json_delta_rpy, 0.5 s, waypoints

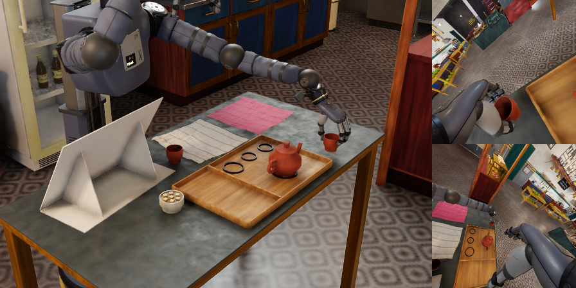R 430 -155 1351, 3 3 -100, 70 71 5, 96, tips 15 -12 123, 21 106 124, 4 106 125, -13 107 122, -28 104 102. L 786 189 865, 6 -1 -100, -97 24 -6, 49, tips 15 -14 124, 21 -78 125, 4 -78 125, -13 -72 122, -28 -74 109. Base. Camera 1082 -1489 1710, -36 81 -46, 92 40 0

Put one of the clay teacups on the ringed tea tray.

{"right": {"position": {"x": -0.2, "y": -0.1, "z": 0.0}, "thumb": {"thumb_x": 0.0, "thumb_y": 0.1, "thumb_z": 0.0}}, "left": {"position": {"x": -0.2, "y": 0.2, "z": 21.2}, "grip": 0.35, "thumb": {"thumb_x": 0.4, "thumb_y": -13.6, "thumb_z": -1.8}, "index": {"index_x": 0.0, "index_y": 8.2, "index_z": -1.0}, "middle": {"middle_x": 0.2, "middle_y": 5.8, "middle_z": -1.1}, "ring": {"ring_x": 0.0, "ring_y": 0.2, "ring_z": 0.0}, "little": {"little_x": 0.0, "little_y": 0.2, "little_z": 0.0}}}
